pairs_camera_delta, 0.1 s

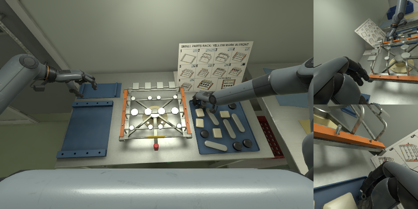R 252 1 851, 0 50 87, -67 -65 37, 17, tips 17 29 124, 25 61 125, 6 62 125, -13 40 67. L -322 -64 640, 23 59 78, -76 61 -23, 50, tips 16 -13 124, 27 -80 125, 6 -80 125, -13 -40 67. Base. Head 0 60. Camera 753, 0 -50 -86

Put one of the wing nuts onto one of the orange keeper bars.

R: position x=+0 y=+1 z=+2 rotation rx=+0.0 ry=-0.1 rz=+0.0 grip=-17 thumb thumb_x=+0 thumb_y=+6 thumb_z=+0 index index_x=-1 index_y=-6 index_z=+0 middle middle_x=+0 middle_y=-5 middle_z=+0 ring ring_x=+0 ring_y=+0 ring_z=+0 | L: position x=+0 y=-1 z=+1 rotation rx=-0.1 ry=+0.0 rz=+0.0 grip=-1 thumb thumb_x=+0 thumb_y=+0 thumb_z=+0 index index_x=+0 index_y=+0 index_z=+0 ring ring_x=+0 ring_y=+0 ring_z=-1 | base forward=+0 left=+0 turn_left=+0.0 | head pan=+0.1 tilt=+0.0
